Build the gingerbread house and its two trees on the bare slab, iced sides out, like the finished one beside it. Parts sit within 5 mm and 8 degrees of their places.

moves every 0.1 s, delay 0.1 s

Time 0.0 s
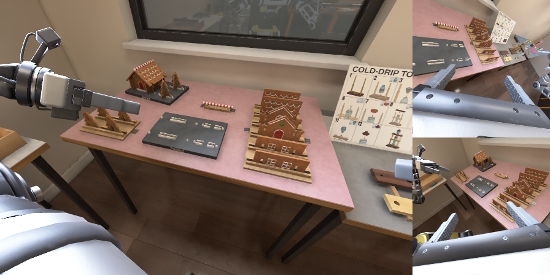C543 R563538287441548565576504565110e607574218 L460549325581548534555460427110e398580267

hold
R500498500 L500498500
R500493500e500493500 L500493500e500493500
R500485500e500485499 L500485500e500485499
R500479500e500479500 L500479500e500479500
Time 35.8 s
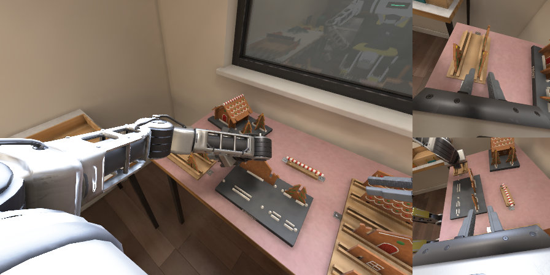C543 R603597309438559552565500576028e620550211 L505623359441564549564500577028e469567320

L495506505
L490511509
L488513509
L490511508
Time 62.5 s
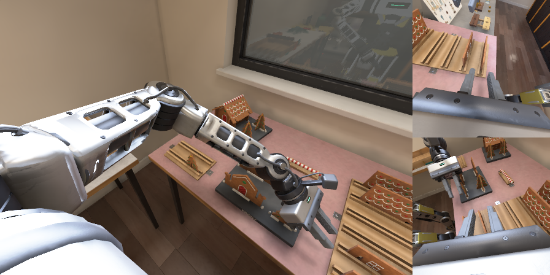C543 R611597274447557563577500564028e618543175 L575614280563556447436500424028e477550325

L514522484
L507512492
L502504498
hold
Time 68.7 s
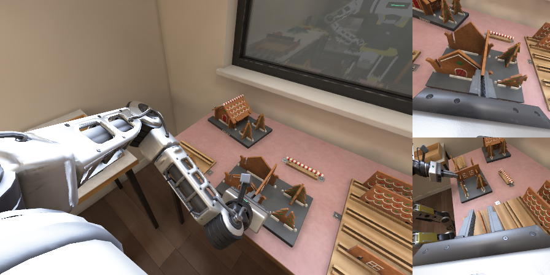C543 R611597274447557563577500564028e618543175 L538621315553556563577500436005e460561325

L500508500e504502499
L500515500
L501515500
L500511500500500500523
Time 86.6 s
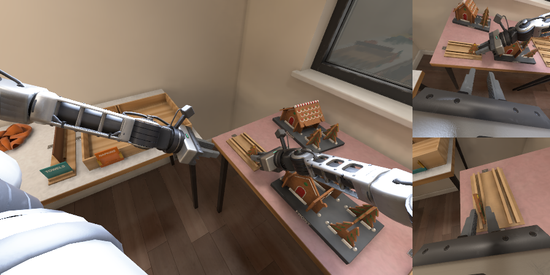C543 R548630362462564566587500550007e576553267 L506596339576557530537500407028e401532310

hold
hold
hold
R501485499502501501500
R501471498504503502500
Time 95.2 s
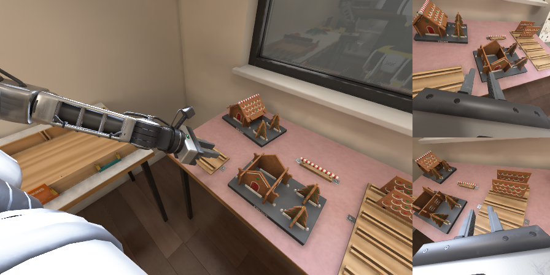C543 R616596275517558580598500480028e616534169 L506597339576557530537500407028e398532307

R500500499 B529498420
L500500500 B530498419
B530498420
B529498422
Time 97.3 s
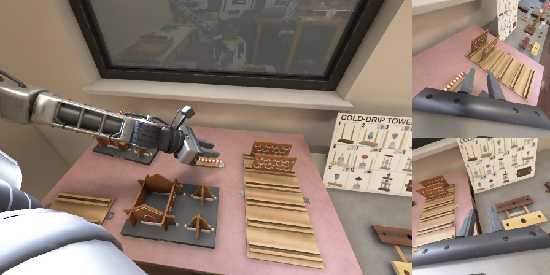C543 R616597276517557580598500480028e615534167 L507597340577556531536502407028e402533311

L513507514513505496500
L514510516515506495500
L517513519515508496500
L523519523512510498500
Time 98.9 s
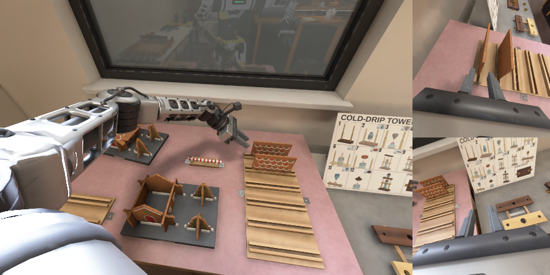C543 R616597276517558580598500480028e615534167 L540618369577564492488501401028e450554328

L500500500500500500500
hold
hold
L507506499
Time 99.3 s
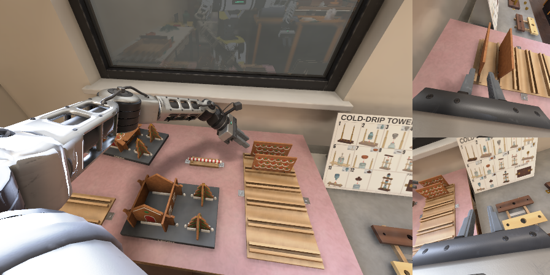C543 R616597276517558580598500480028e615534167 L540618369576564492488501401028e451553328

L513511498
L515513498499500500500
L513511499
L511510499
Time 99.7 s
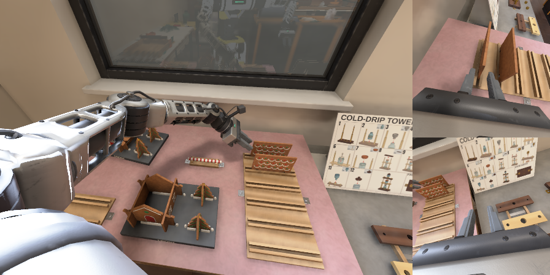C543 R616597276517558580598500480028e615534167 L544622369576564491488501401028e456556327

L510508499
L506505499
hold
hold
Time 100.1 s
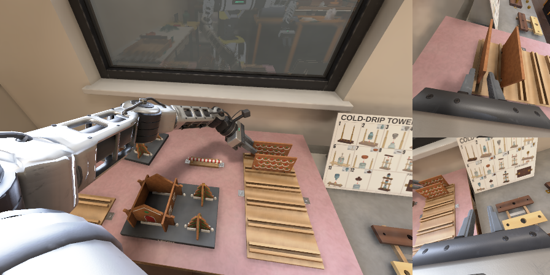C543 R616597276517558580598500480028e615534167 L548625368576564491488500401028e462559326

L500500500500500500472
hold
hold
hold
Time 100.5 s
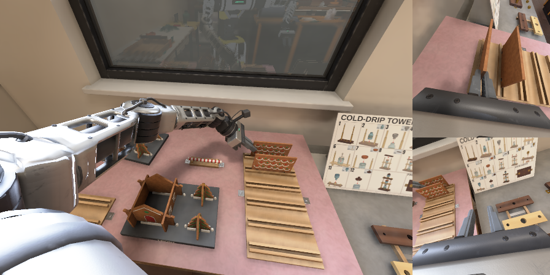C543 R616597276517558580598500480028e615534167 L548625368576564491488500401005e462559326

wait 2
L500487500
L500474499
L499462494
L499457488498499499500
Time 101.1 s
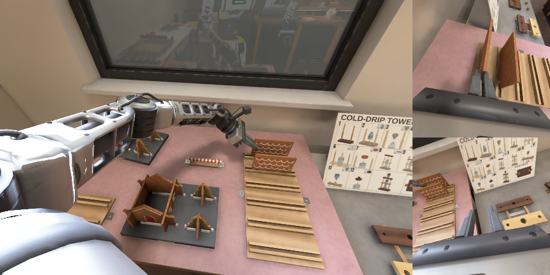C543 R616597276517558580598500480028e615534167 L548620368576564492488501401005e459555327

L499454482494494498500
L499456476490491498500
L499460470488490497500e476466503
L499464467488489497500e479466501
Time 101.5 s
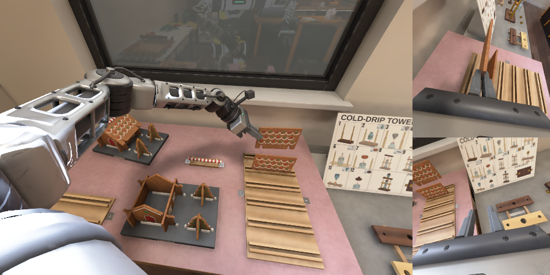C543 R616597276517558580598500480028e615534167 L548601361578562493496493400005e447542330

L499471468489490497500e483472500
L499478472491493498500
L500488483495497499500
L500496494498499499500
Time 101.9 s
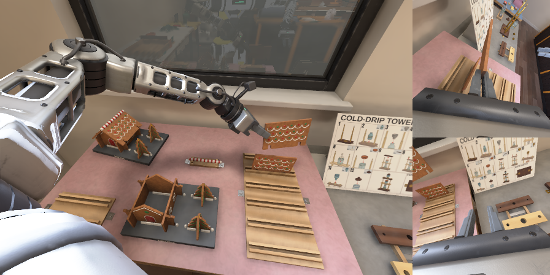C543 R616597276517558580598500480028e616534167 L547589348581558495510478403005e439529330

hold
hold
B500500501
B499500506
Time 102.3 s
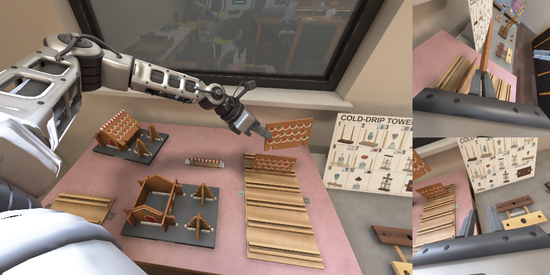C543 R616597276517558580598500480028e616534167 L547588346582558495511476403005e439528330

B498500515
B498500527
R499500501 B497500538
L499500501 B496500549
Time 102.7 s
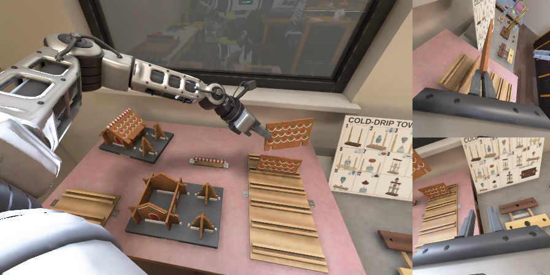C543 R616597276517557580598500480028e615534167 L547588346581558495511476403005e439529330

B495500557
B494499565
B494499570
R500500500 L500500500 B493500575
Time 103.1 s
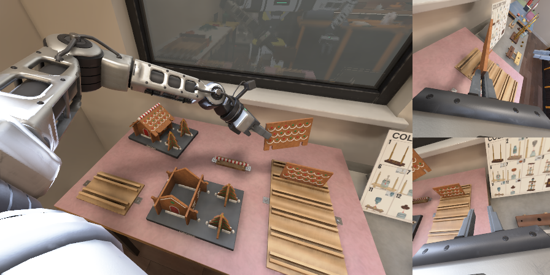C543 R616597276517558580598500480028e616534167 L547588347582558495511476403005e438529330

B493500578
R499499501 B493500580
B494499579
L500500500 B494499576
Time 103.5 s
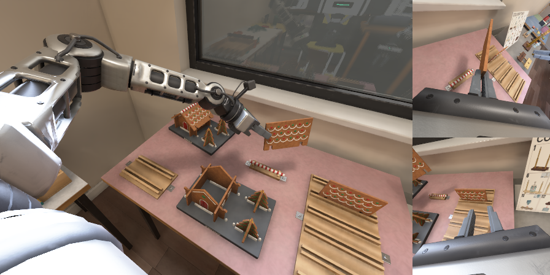C543 R616597276517558580598500480028e616534168 L547588347582558495511476403005e439529330

B494499572
B494500567
R500500499 B494500560
B495500552
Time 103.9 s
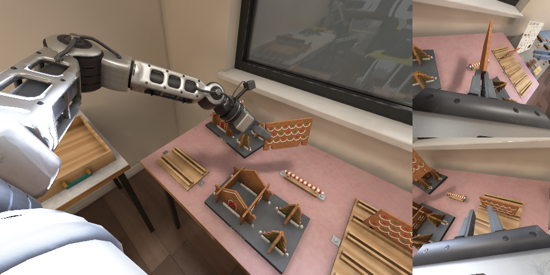C543 R616597276517558580598500480028e616534168 L547588347582558495511476403005e438529330

L501500499 B496500542
R501500499 B498500532
B499500521
L501499500 B499500510
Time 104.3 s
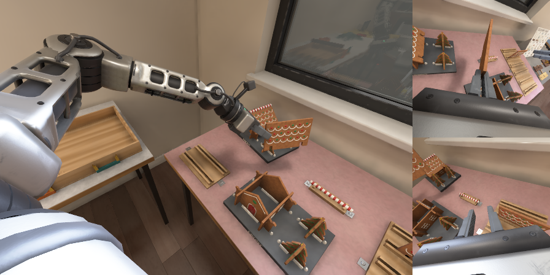C543 R616597276517558580598500480028e616534167 L547588347582558495511476403005e439529330

R501500499 L502499499
hold
hold
hold
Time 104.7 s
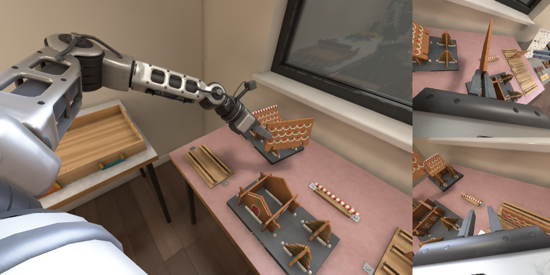C543 R616597276517558580598500480028e615534167 L548588346581558495511476403005e439529330

hold
L500500491499499496500
L500502483497498492500
L499503479494496489500
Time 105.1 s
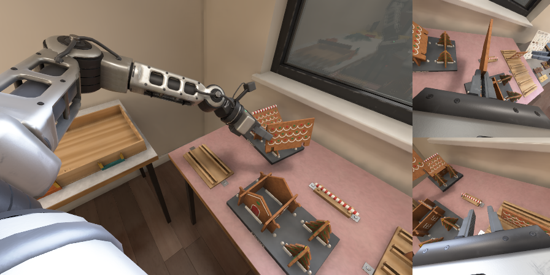C543 R616597276517558580598500480028e615534167 L548588344584555495510475404005e438529330

L499503479492495487500
L499505474491494487500
L499508470489493489500
L499512465487492493500
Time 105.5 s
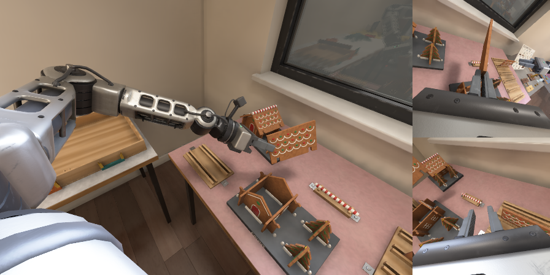C543 R616597276517558580598500480028e615534167 L547590334592538497513461409005e431541327

L498515462486492496500
L497517460485492498500
L497518459484492499500
L497520460484492501500
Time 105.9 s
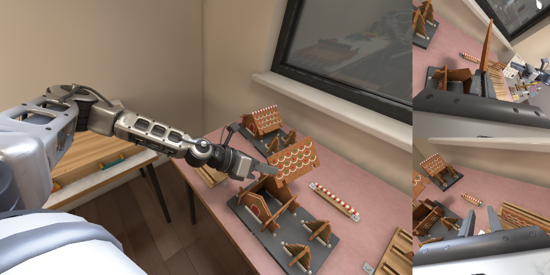C543 R616597276517558580598500480028e615534167 L546597317594533501521442421005e428550325

L496521461485492502500
L496522463486493503500
L495523467486493504500
L495521476489494504500
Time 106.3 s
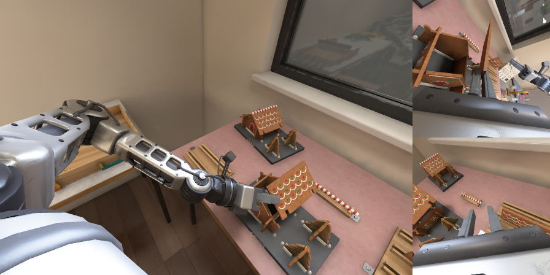C543 R616597276517558580598500480028e615534167 L545606301593537504531427439005e431558323

L495517486492495503500
L497510494
L499503499499499501500
hold
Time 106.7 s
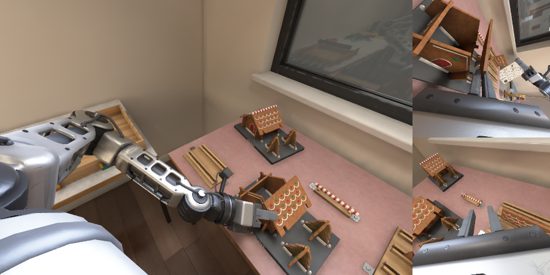C543 R616597276517558580598500480028e615534167 L543612296591541506538423449005e432563321

hold
L498502503
L497505505
L495509508
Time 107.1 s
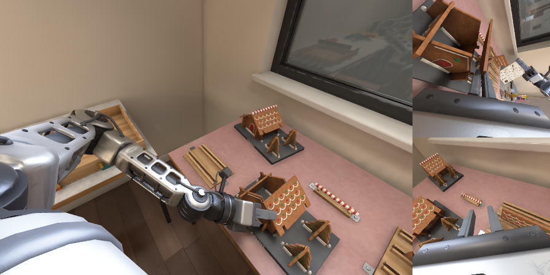C543 R616597276517558580598500480028e615534167 L543613297591541506538423449005e432563321

L494511508501500500500
L496508505
L498503502
L500500501
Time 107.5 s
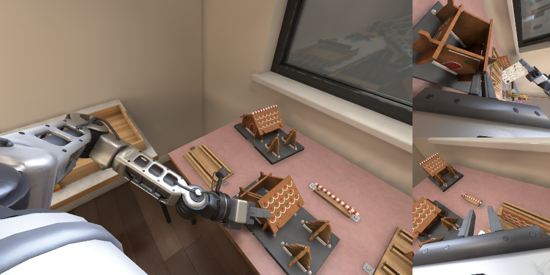C543 R616597276517558580598500480028e616534167 L541616299591541506538423448005e430564319

L500500500
L500500500500500500523
hold
hold
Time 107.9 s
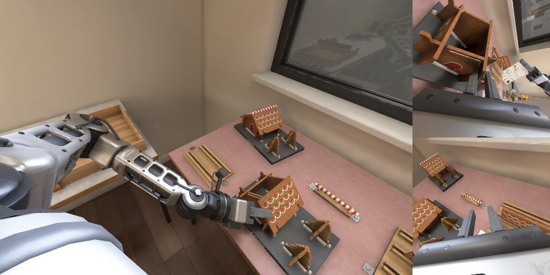C543 R616597276517558580598500480028e615534167 L541616299591541506538423448028e429564319

hold
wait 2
R505500488500499497500 L488493501
R509501474499498494500 L475486502501500500500
R507502459498496491500 L465480505507502500500
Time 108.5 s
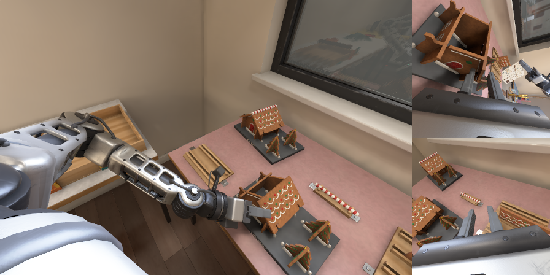C543 R618597272518557580598497481028e614533165 L537614299591541507539424448028e427563319

R504504452498494488500 L460478509513503500500
R508508451497491488500 L460477516517504501500
R515511454497489490500 L462478522517505502500
R527515464497486494500 L466479529517505503500
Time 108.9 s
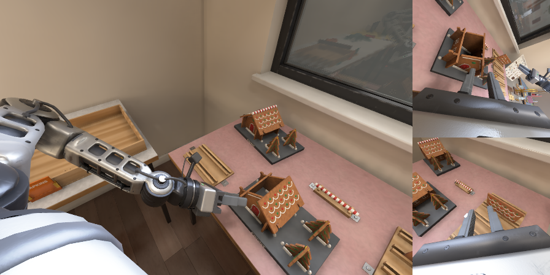C543 R621599252518557580598480491028e605527151 L521605305591541510537436433028e410552314

R536518475497484497500 L469481533517504504500
R540518487496483500500 L472485538517504505500
R538515495496483502500 L475488539516504506500
R530512501496486503500 L481492532512504505500
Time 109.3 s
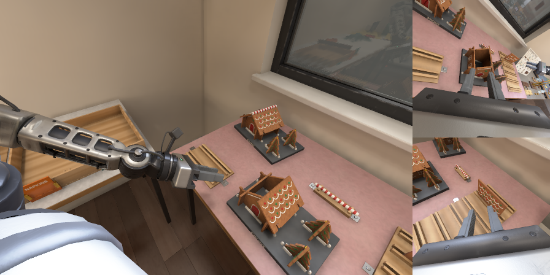C543 R636606243501561580596477516028e603529150 L507597319589544515535458417028e397539305

R524509503497489503500 L488495522508503504500
R520508502497490503500 L490497518507502503500
R519508503496489504500 L489497520507502504500e497494496
R520509504495488504500 L487498522507502505500e497495497
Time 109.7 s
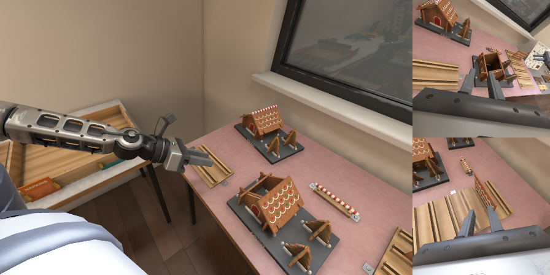C543 R647611244484564575593483533028e612532161 L501595329587546517533471410028e393535301

R521510505494487505500 L485499526509503506500
R521511505493487505500 L479502533512505508500
R519511506492487505500 L475503536513505509500
R513510506493489504500 L475505532511505509500
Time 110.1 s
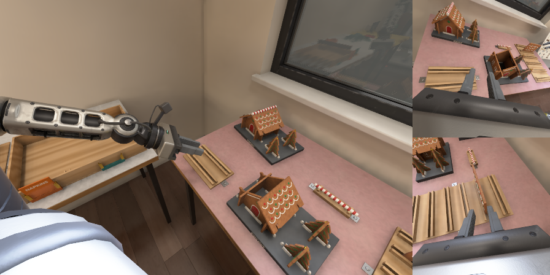C543 R655615246466568564585494552028e620538179 L493596342583553520530488405028e392534300

R508508504495493502500 L480505523508504507500
R504504501 L490503511
L497501502
R501500499500500500500
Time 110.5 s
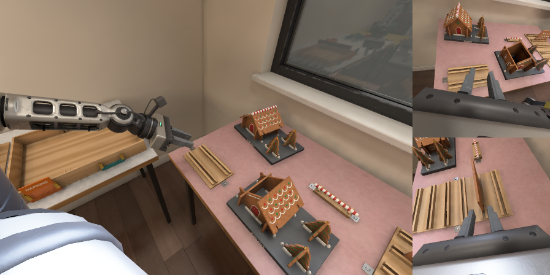C543 R658618248458571557580500560028e622544194 L487597350579557521526500403028e392534299

hold
R500500501
L500500500
hold
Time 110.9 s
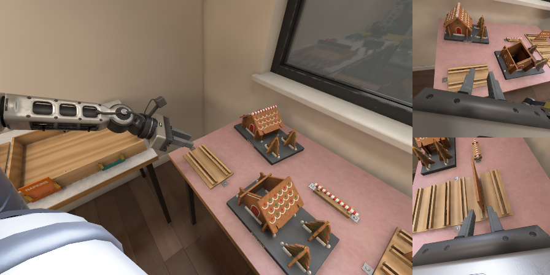C543 R658618248458571557580500560028e622545194 L487597349579557521526500404028e392534299

R497505504
R492510509
R490512511
R492512509
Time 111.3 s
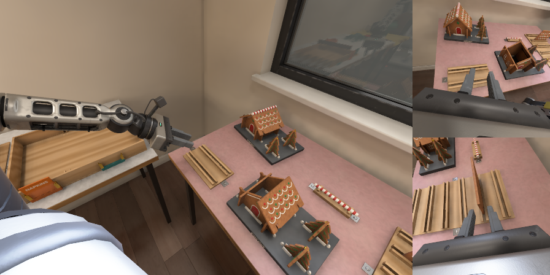C543 R656621250458571557580500560028e622545195 L487597350579557521526500404028e392534299

R494511508
R495509507
R497506505
hold
